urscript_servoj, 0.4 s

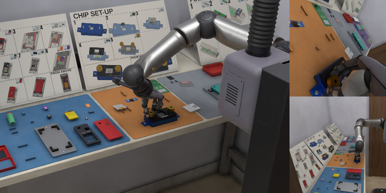R joints 102 -12 64 85 101 100 -6, 385 96 38, 0 0 -100, 14 -99 0, 18, tips 10 24 104, 20 53 105, 5 55 105, -8 36 47. Torso joints 777. Base. Camera -739 948 872, 71 -52 -48, -57 -82 4
servoj([1.7805, -0.2162, 1.1110, 1.4854, 1.7703, 1.7411, -0.1116])
rq_move(199)
set_thumb([0.010, 0.024, 0.104])
set_index([0.020, 0.053, 0.105])
set_middle([0.005, 0.055, 0.105])
set_ring([-0.008, 0.036, 0.047])
set_torso([0.777])
set_base([0.000, 0.000, 0.0000])

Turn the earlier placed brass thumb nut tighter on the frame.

servoj([1.7649, -0.2191, 1.1166, 1.4403, 1.8205, 1.7618, -0.0426])
rq_move(250)
set_thumb([0.020, 0.052, 0.092])
set_index([0.018, 0.041, 0.100])
set_middle([0.004, 0.040, 0.099])
set_ring([-0.008, 0.035, 0.047])
set_base([0.000, 0.000, -0.0002])
